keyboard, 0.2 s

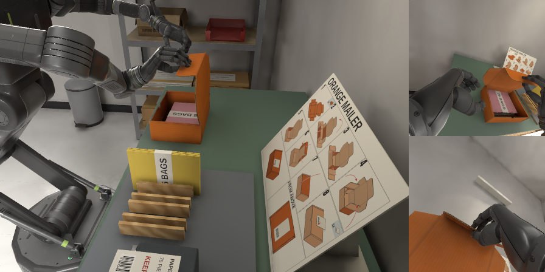R -51 328 876, 99 16 -4, 16 -99 0, 0, tips 15 38 124, 22 51 125, 4 52 123, -13 51 122, -27 56 109. L -103 357 1117, 7 50 -86, -100 0 -7, 35, tips 15 -21 124, 21 -72 125, 4 -72 125, -12 -73 122, -28 -75 109. Base. Camera 1370, 0 56 83, 100 -1 0

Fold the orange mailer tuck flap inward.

R> d3 f12 l5 index 0 1 1 middle 0 1 1 little -1 0 0 L> a1
